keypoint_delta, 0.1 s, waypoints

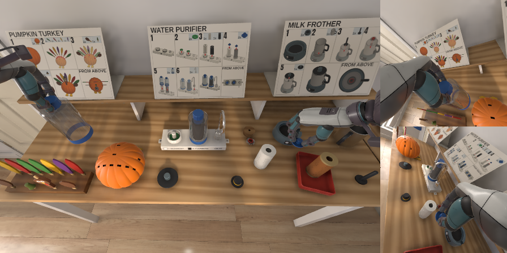R 368 517 336, 1 100 0, -74 1 67, 18, tips 22 38 153, 30 75 155, 6 77 155. L -442 337 377, 0 100 1, 46 1 -89, 37, tips 22 -29 153, 30 -88 155, 5 -84 154. Camera 741, -3 79 62, 100 4 0

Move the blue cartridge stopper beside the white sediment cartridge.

R446507511487500511508499491t501508498i500494498m500497499 L501500499493499514506499488t503470491i500523493m500506499
